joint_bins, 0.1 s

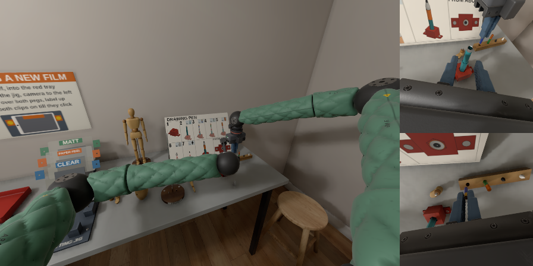R joints -48 119 32 98 106 -68 24, 754 -560 80, 0 0 -100, 0 -100 0, 6. L joints 79 -4 -89 103 -159 76 77, 653 -426 127, 72 -49 -50, -57 -82 -1, 32. Torso joints 542. Camera 147 -48 554, 82 -38 -42, -42 -91 0

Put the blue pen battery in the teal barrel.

135 127 128 134 129 123 133 0 130 136 127 140 134 124 126 84 127
